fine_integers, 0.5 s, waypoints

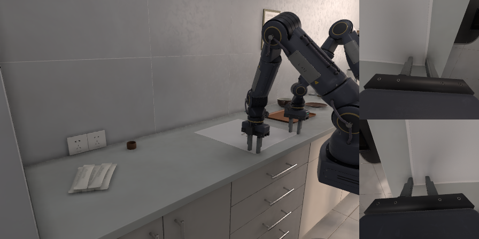R 385 -219 13, 0 0 -100, 100 -8 0, 32. L 416 147 13, 0 0 -100, -100 9 0, 32. Base. Camera -66 1044 430, 70 -66 -27, -69 -72 -3
38504,-21933,1318,-23048,-21324,52,3193,41640,14669,1319,21238,-23141,-2,3237,0,0,0

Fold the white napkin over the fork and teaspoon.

38461,-21939,1017,-23051,-21338,-14,2187,41595,14681,957,21334,-23072,55,2487,-10,-55,1
